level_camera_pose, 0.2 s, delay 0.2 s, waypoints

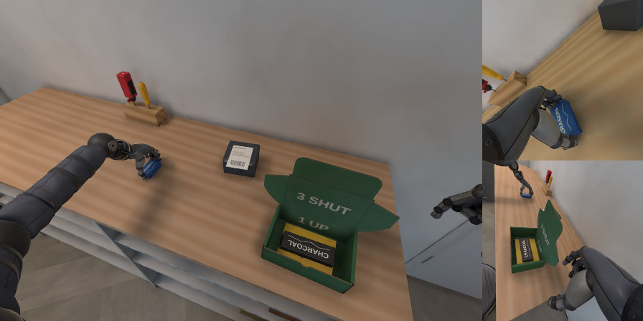R 397 365 185, -16 98 -7, -42 0 91, 48, tips 15 4 124, 15 89 126, 6 44 74, -10 40 66, -21 39 60. L -343 601 562, 0 100 1, -36 1 -93, 70, tips 16 -3 125, 21 -88 126, 4 -88 125, -13 -88 122, -28 -86 109. Base. Camera 618, 0 71 71, 100 0 0
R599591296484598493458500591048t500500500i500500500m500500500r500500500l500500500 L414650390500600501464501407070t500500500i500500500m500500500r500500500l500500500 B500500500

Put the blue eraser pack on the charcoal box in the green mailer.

R599591296484598493458500591047r500500499 L414646390500600501464501407055t501485500i500509500m500504499r500502500 B500500501
